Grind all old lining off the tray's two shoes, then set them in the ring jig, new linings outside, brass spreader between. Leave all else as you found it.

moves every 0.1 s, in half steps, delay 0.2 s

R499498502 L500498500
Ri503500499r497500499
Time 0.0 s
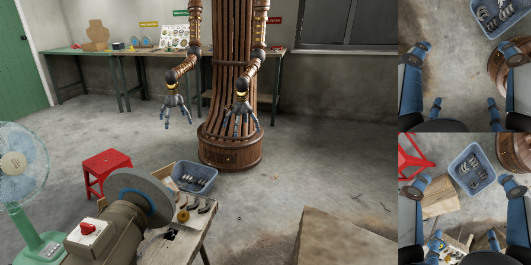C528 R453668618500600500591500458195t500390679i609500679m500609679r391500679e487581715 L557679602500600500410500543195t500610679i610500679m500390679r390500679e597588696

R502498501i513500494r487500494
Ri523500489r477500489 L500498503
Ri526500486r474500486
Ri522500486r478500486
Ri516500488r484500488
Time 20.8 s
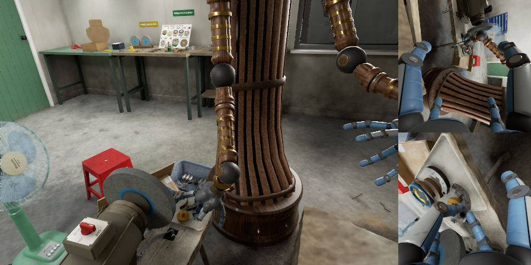C528 R488704446454587520480511403009t500486679i616500677m500515679r384500676e521573510 L635625430413547515451425455195t500610679i610500679m500390679r390500679e653562510

R499496502e499526519 L500518503e503518495
Re496528519 L499522502e503522495
Rm500488493e495534521 L499526502e502526494
Re497538522 L499530502e502530494
Re495540524 L500534503e502534494
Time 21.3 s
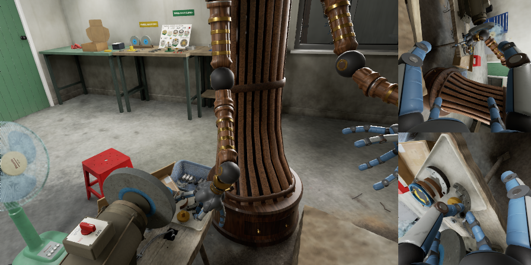C528 R488704446455587519480511403009t500486679i616500677m499515679r384500677e520580516 L635630430413547515451425455195t500610679i610500679m500390679r390500679e653568510

Re495542524 L502536501e502536494
Re495544521 L499538502e502538494
Re496544519 L499540502e503538495
Re496542517 L499542502e503538495
Re497542515 L500540503e502538494
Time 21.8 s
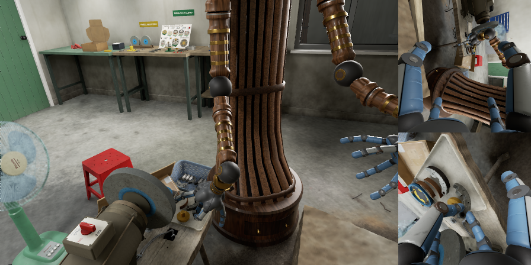C528 R488704446455587519480511403009t500486679i616500677m499515679r384500677e519591524 L635641430413547515452425455195t500610679i610500679m500390679r390500679e653579510

Rt500509495m501488494e497542515 L500540503e501538496
Re496542512 L499538502e502538497
Re497542510 L499536502e502538497
Re499540509 L500532500e501536496
Re498534506 L500528503e501532496
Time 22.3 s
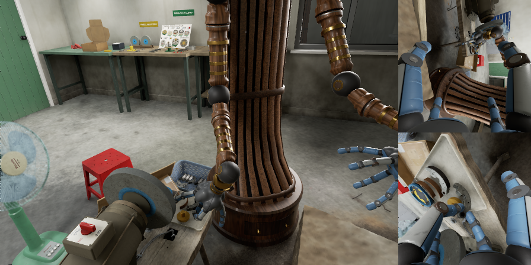C528 R488703446455587519480511403009t500486679i616500677m499515679r385500677e517603529 L635652430413547515451425455195t500610679i610500679m500390679r390500679e653590510

R500500500e499526502 L500522503e502524497
Re500520500 L499520502e502518497
L500514500e502512494
L499508502e502506494
Le502500497
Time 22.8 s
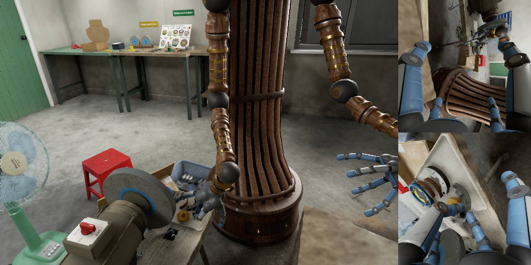C528 R488704446455587519480511403009t500486679i616500677m499515679r385500677e517610532 L635659430413547515452425455195t500610679i610500679m500390679r390500679e653597510

hold
hold
R504504498510496507500 L502500501
R508510496521494512500
R510510493525494513500
R509510494525496513500
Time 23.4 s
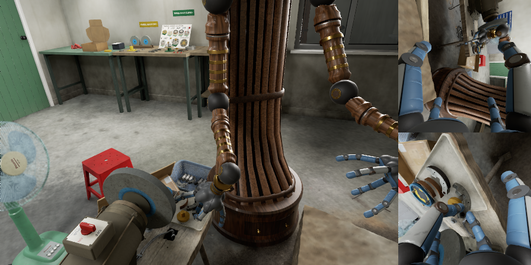C528 R488704446451584523481516403009t500486679i616500677m499515679r384500677e519610526 L635659430413547515451425455195t500610679i610500679m500390679r390500679e653597510

R506512495526496509500
R503512495528496505500
R500512493529496504500
R499510494528496502500
R500506497516498502500
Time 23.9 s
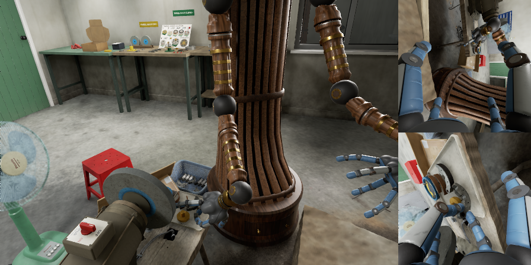C528 R490708445443571541483538409009t500486679i616500677m500515679r385500677e524606505 L635659430413547515451425455195t500610679i610500679m500390679r390500679e653597510

L499498502
R500498503500500500500t500507496m501489494
Rt500505497i501500500m501493496r499500499
Rt500504498i505500498m501494497r494500497
Rt500503499m500496498
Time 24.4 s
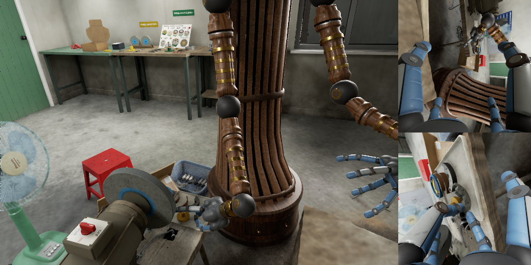C528 R490709444441566547484548414010t500486679i616500677m500515679r384500677e526604498 L635659430413547515451425455195t500610679i610500679m500390679r390500679e653597510

Rt500501499i500500499m500498499r499500500
Rt500500499i497500501m500501500r504500502
Rt500499500
Rt500498500i498500501m500502500
Rt500497500m500502500
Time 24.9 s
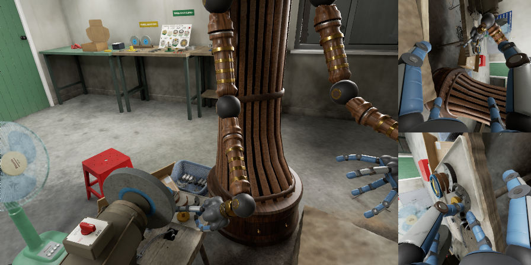C528 R490709444441566547484547413012t500484679i618500676m500517679r382500676e526604498 L635659430413547515452425455195t500610679i610500679m500390679r390500679e653597510

Rt500496500m500504500
hold
hold
hold
hold
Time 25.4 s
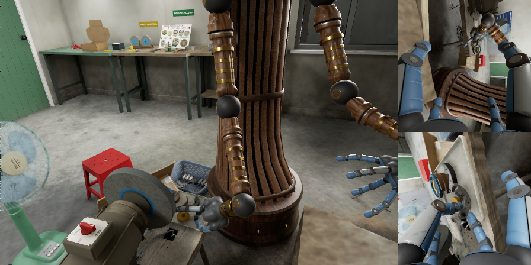C528 R490709444441566547484547413021t500480679i616500676m500521679r384500677e526604498 L635659430413547515452425455195t500610679i610500679m500390679r390500679e653597510

hold
R502498501
R508490496
R513480489498498496500
R511474491495496487500
R506470499490494476500i507500497m500499500r493500497
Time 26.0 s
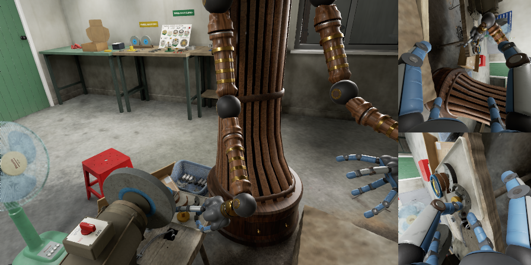C528 R491707443442567546485547413022t500480679i616500676m500521680r384500677e526604499 L635659430413547515452425455195t500610679i610500679m500390679r390500679e653597510

R500468500488494472500i512500494r488500494
R495470507486492468500i516500491r483500490
R490470515482490463500i516500490m500499499r484500490
R485472524480488459500i515500489r484500489
R475482541481488462500i513500490r487500490
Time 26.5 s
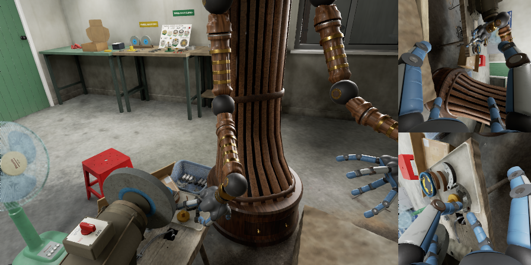C528 R492698444464588531506535407020t500480679i634500667m500520679r366500667e520609520 L635659430413547515452425455195t500610679i610500679m500390679r390500679e653597510

R462496561482488467500i509500493
R455506571482490470500r495500496
R456508572482490473500i503500498
R456508572482490473500r498500498
R457508568483490476500
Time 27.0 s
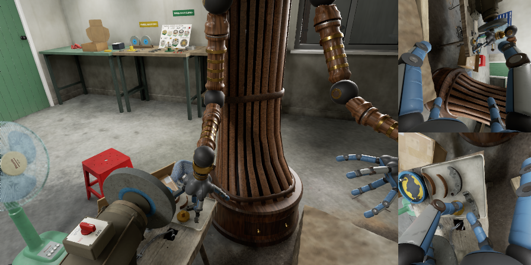C528 R484698458487598514523517404020t500480679i646500658m500520679r355500658e512609548 L635659430413547515452425455195t500610679i610500679m500390679r390500679e653597510

R472504544489494485500
hold
R502500501
hold
hold
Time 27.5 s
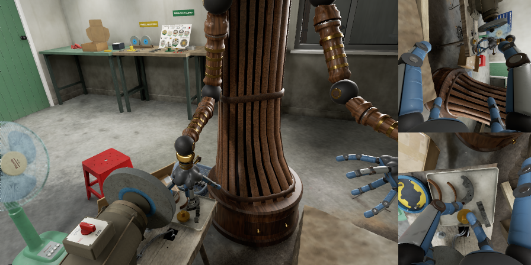C528 R478699467499600505529506405020t500480679i645500658m500520679r354500657e511607560 L635659430413547515452425455195t500610679i610500679m500390679r390500679e653597510

hold
R499526502
R499552502
R500554500
R500542500
R500534503
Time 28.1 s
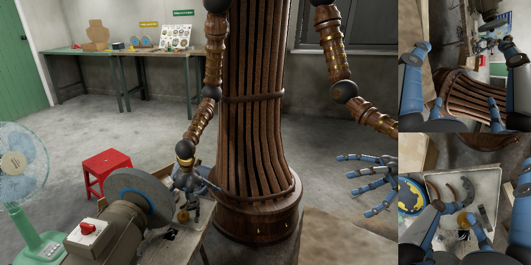C528 R478707467498600506529506405020t500480679i645500658m500520679r354500657e511608557 L635659430413547515451425455195t500610679i610500679m500390679r390500679e653597510

R500526503
R502514501
hold
hold
hold
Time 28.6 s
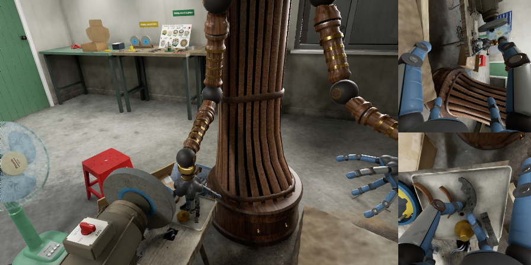C528 R478714467498600506529506405020t500480679i645500658m500519678r354500657e511608556 L635659430413547515451425455195t500610679i610500679m500390679r390500679e653597510

Rt500506500m500496501
hold
Rt500506499m500496500
R499500502t500500499m500497500
Rt500504498i499500500m500495497r502500502
Rt500506496i496500504m500492495r506500505
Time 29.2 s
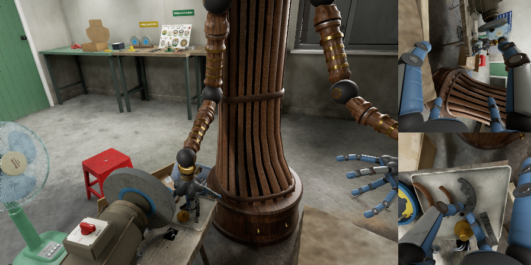C528 R478714467498600505529506404013t500484680i645500658m500517679r354500657e511608556 L635659430413547515452425455195t500610679i610500679m500390679r390500679e653597510

Rt500507497i493500506m500493496r508500506
Ri493500505r508500506
Rt500505498i494500505m500494497r508500506
Rr507500505
Ri495500503r507500505
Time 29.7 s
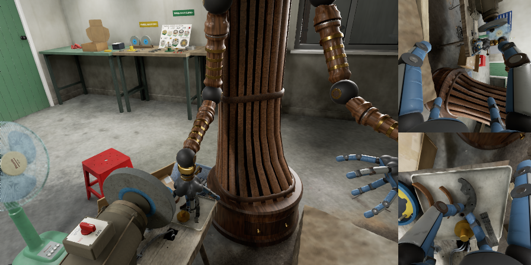C528 R478714467498600506529506404011t500485679i637500665m500516679r362500664e511608556 L635659430413547515451425455195t500610679i610500679m500390679r390500679e653597510

Ri498500502r507500505
R503496500500498500500r506500504
R506492499498492499500i497500502r506500504
R510484497498484499500i498500501r504500502
R517476497497476498500
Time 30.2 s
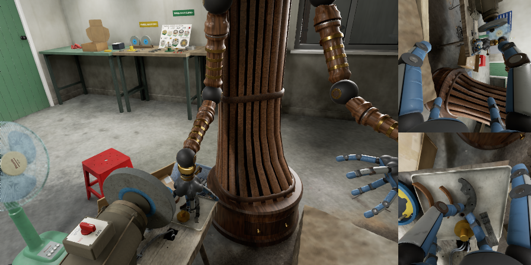C528 R479714467498600506530506405011t500485679i633500668m500516679r372500671e511608556 L635659430413547515451425455195t500610679i610500679m500390679r390500679e653597510

R524470497497470498500i499500501m500493497
R527470500495466497500i496500502m500492496r501500501
R529472504495466497500i496500502r502500501
R529476511497468498500i499500501r503500502
R523482509497476498500i497500502
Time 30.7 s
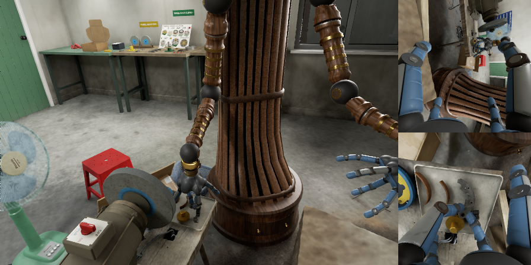C528 R484707466499600502554502416011t500485679i628500671m499516679r375500673e508607562 L635659430413547515452425455195t500610679i610500679m500390679r390500679e653597510

hold
R502496501i501500499m501493496
R500498500500500500500i501500499r501500500
Ri500500499
R505498506497498505500
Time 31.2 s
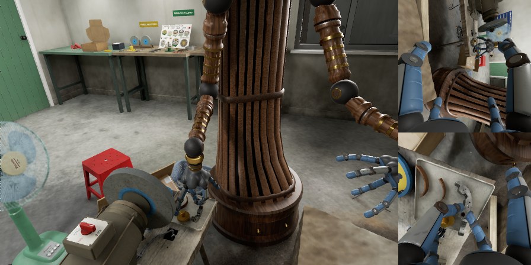C528 R488704467500600500565500424010t500485679i626500672m499515678r378500674e507606565 L635659430413547515451425455195t500610679i610500679m500390679r390500679e653597510

R515494513491498516500i497500502e485488538
R522494518487496525500i496500502
R526494519485496528500
R527496517488498528500
R527500517488500528500
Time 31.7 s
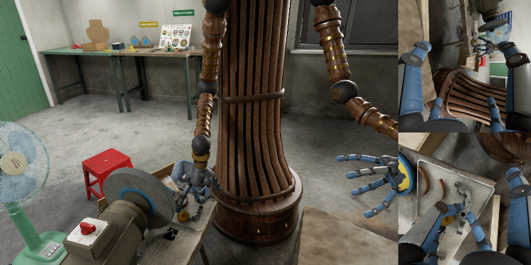C528 R491704469487599493567504426010t500485679i623500674m500515678r379500674e504602575 L635659430413547515451425455195t500610679i610500679m500390679r390500679e653597510

R527504514487500532500
R527508514486500537500
R526510509491498537500
R523512502503496534500
R519514494512496531500
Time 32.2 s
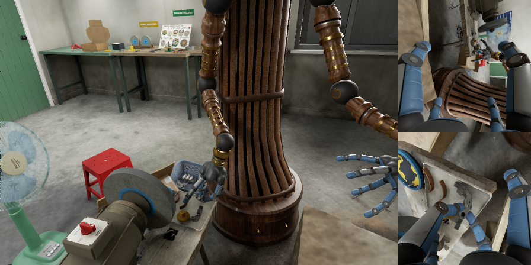C528 R497704473458589482564515425010t500485679i621500674m500515678r379500674e506601578 L635659430413547515451425455195t500610679i610500679m500390679r390500679e653597510

R517514490518498530500
R514514490521498529500
R513516492521498529500
R511512495517498522500
R504504498509500511500
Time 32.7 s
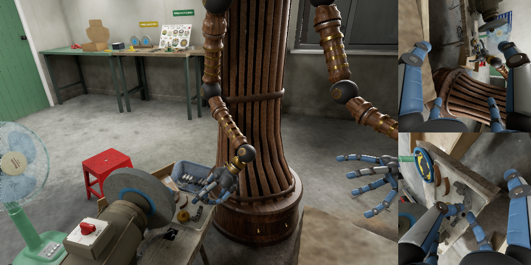C528 R501708471434574490558543431010t500485679i621500674m500516678r379500674e512607560 L635659430413547515451425455195t500610679i610500679m500390679r390500679e653597510

R500500500
hold
hold
hold
R500500503493494503500
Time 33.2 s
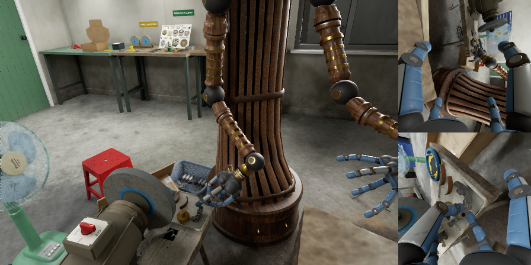C528 R502709471428569494555552434010t500485679i621500674m500516678r379500674e513608556 L635659430413547515452425455195t500610679i610500679m500390679r390500679e653597510

R502502504487488508500t500505497m499493496
R502502504483486510500
R500502503484488508500
R500500503491492506500
hold
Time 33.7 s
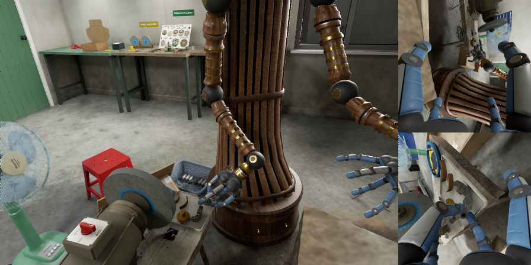C528 R502709471425562480557548434010t500486678i621500674m500516679r379500674e511608559 L635659430413547515452425455195t500610679i610500679m500390679r390500679e653597510

hold
hold
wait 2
R497500500
hold
hold
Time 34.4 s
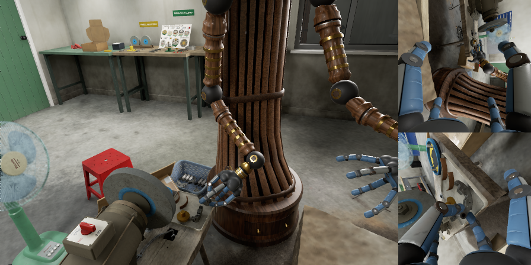C528 R502709471424562479558548434010t500486678i621500674m499516679r379500674e511608560 L635659430413547515452425455195t500610679i610500679m500390679r390500679e653597510

hold
R499500502t500502499m500496498
Rt500499500m500499500
Rm500501500
Rt500498500m500502500
Rt500498500
Rt500497500m500503500
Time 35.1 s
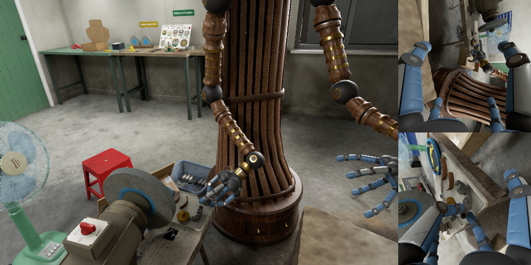C528 R502709471424562479558548434013t500485678i621500674m499518679r379500674e511608560 L635659430413547515452425455195t500610679i610500679m500390679r390500679e653597510

hold
hold
hold
hold
hold
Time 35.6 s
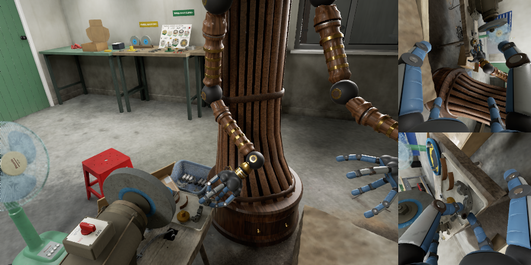C528 R502709471424562479558548434019t500482678i621500674m499521679r379500674e511608560 L635659430413547515452425455195t500610679i610500679m500390679r390500679e653597510

hold
R503494502
R514486505498500499500
R518474506502500487500t500499500i502500499m500500499r498500499
R512458504508502469500
R499446502514502453500
R481440499515500444500t500499500i511500494r489500494
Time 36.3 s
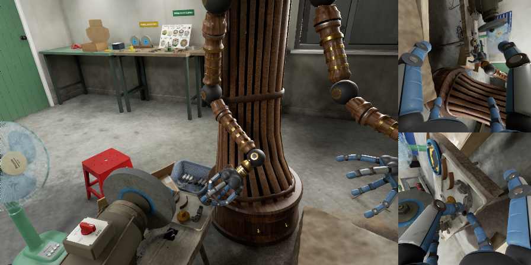C528 R505705472429568480561545435020t500481678i622500674m499521679r378500674e509606566 L635659430413547515452425455195t500610679i610500679m500390679r390500679e653597510

R462438495516500443500i515500490r485500491
R440438492516500443500t500499500i516500489r484500490
R425440488515500444500i514500490m501500501r486500490
R420442488514500446500r491500492
R431450490512500452500i506500495r495500495
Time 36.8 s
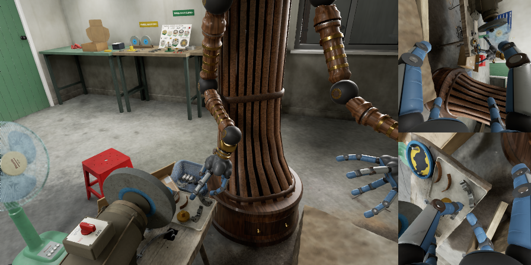C528 R497690471472596493577518439021t500480678i637500664m499521678r362500664e506602577 L635659430413547515452425455195t500610679i610500679m500390679r390500679e653597510

R462472495506500470500r497500497
R490492497r497500497
Rr497500497
Ri501500499r497500497
Rr497500497
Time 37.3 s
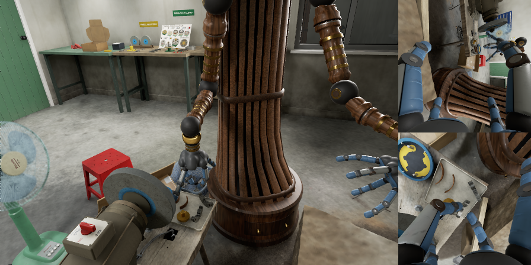C528 R487682469501600500580499440021t500480678i645500658m500521679r360500663e507604571 L635659430413547515451425455195t500610679i610500679m500390679r390500679e653597510

Rr497500497
Rr497500497
hold
Rr495500496
Rr494500495
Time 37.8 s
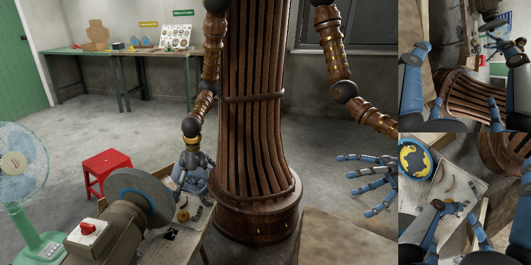C528 R487682469500600500580500440021t500480678i646500657m500521679r363500665e507604571 L635659430413547515451425455195t500610679i610500679m500390679r390500679e653597510

hold
Rr495500496
Rr495500496
Rr495500496
Rr497500497
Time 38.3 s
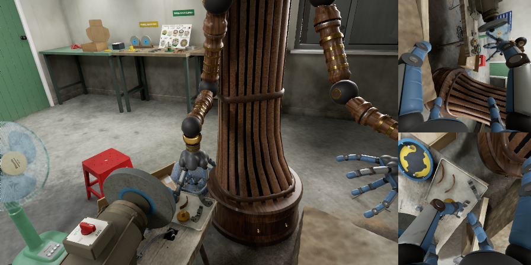C528 R487682469500600500580500440021t500480678i646500657m500521679r359500662e507604571 L635659430413547515451425455195t500610679i610500679m500390679r390500679e653597510

hold
Rr498500498
hold
hold
hold
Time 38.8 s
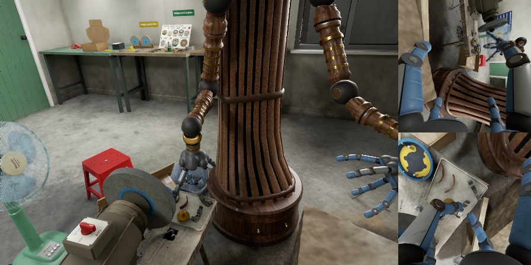C528 R487682469500600500580500440021t500480678i646500657m500521679r354500658e507604571 L635659430413547515451425455195t500610679i610500679m500390679r390500679e653597510

hold
hold
hold
hold
hold
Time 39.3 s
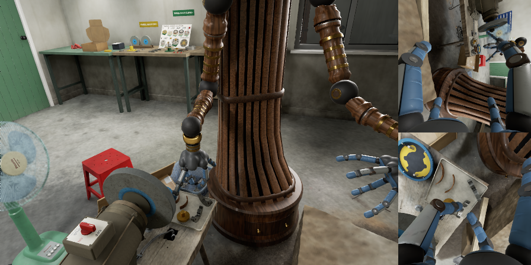C528 R487682469500600500580500440021t500480678i646500657m500521679r354500658e507604571 L635659430413547515451425455195t500610679i610500679m500390679r390500679e653597510

hold
hold
hold
hold
hold
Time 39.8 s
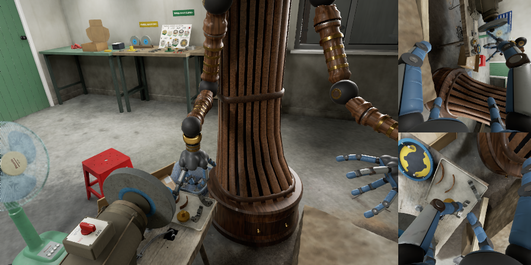C528 R487682469500600500580500440021t500480678i646500657m500521679r354500658e507604571 L635659430413547515451425455195t500610679i610500679m500390679r390500679e653597510

hold
hold
hold
hold
hold
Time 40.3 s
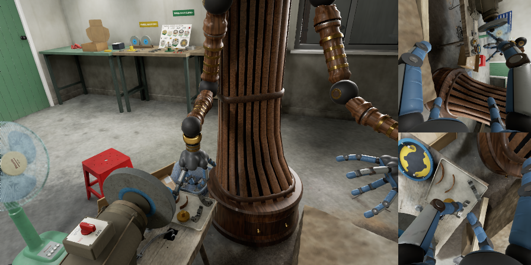C528 R487682469500600500580500440021t500480678i646500657m500521679r354500658e507604571 L635659430413547515451425455195t500610679i610500679m500390679r390500679e653597510

hold
hold
hold
hold
hold
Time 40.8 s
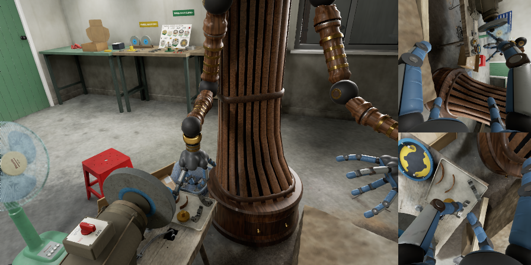C528 R487682469500600500580500440021t500480678i646500657m500521679r354500658e507604571 L635659430413547515451425455195t500610679i610500679m500390679r390500679e653597510

hold
hold
hold
R503440507
R502382511
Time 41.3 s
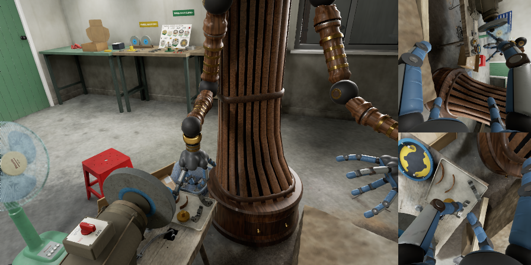C528 R487682469500600500580500440021t500480678i646500657m500521679r354500658e507604571 L635659430413547515451425455195t500610679i610500679m500390679r390500679e653597510

R502358514
R502368514
R503412510
R502458504
R500480503
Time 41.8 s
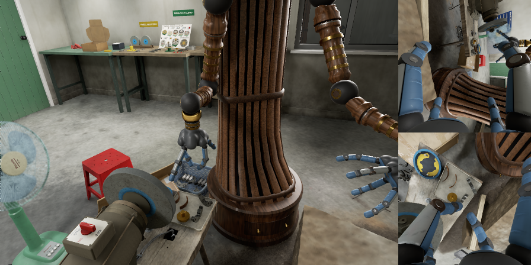C528 R488652472500600499580499440021t500480678i646500657m500521679r354500657e507604572 L635659430413547515452425455195t500610679i610500679m500390679r390500679e653597510

R499482502
R500482503
R500482503
R500482503
R500482503
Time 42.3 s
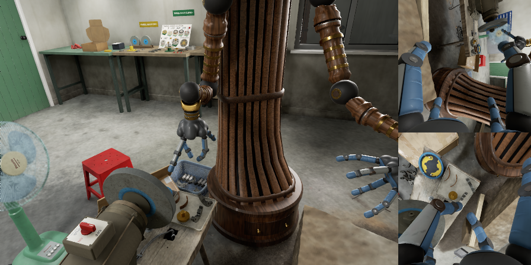C528 R488646472500600500580500440021t500480678i646500657m500521679r354500657e507604571 L635659430413547515451425455195t500610679i610500679m500390679r390500679e653597510

R499482502
R499482502
R500482503e483500496
R500482503e471496499
R501482506e462494502
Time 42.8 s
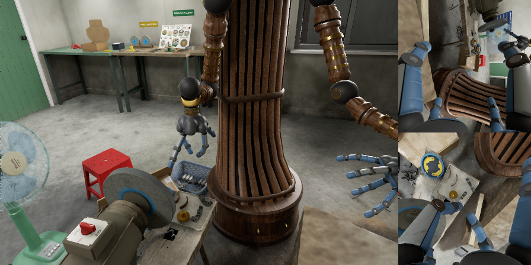C528 R488642472500600500580500440021t500480678i646500657m500521679r354500657e506604569 L635659430413547515452425455195t500610679i610500679m500390679r390500679e653597510

R501484506e444488507
R499484504e425482508
R496480499499498502500e418478501
R490470493499496502500e421480490
R483464490497494500500e417478483
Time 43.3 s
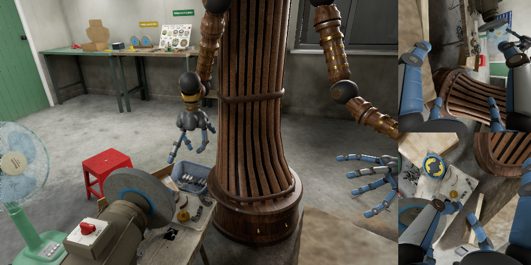C528 R488637473500600500580500440021t500480678i646500657m500521679r354500657e489600571 L635659430413547515452425455195t500610679i610500679m500390679r390500679e653597510

R478462489497492500500e415474481
R479462488497492500500e422472479
R479460488497492500500e429470479
R465462477497486500500e435474474
R431464451493474503500e440478460
